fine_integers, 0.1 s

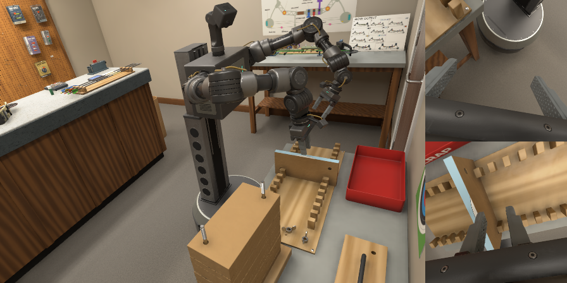R 554 -283 203, 12 10 -99, -12 -99 -12, 30. L 501 216 124, -44 -30 -85, -57 82 0, 110. Base. Camera 761 -1162 785, -51 70 -50, 85 51 -14
55405,-28308,20323,-30195,1925,-1799,2965,50056,21606,12433,7692,-24795,2217,11000,0,0,0

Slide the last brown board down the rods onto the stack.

57906,-23246,18019,-31220,347,-341,2965,50038,21597,12473,7692,-24789,2226,11000,-5,16,0
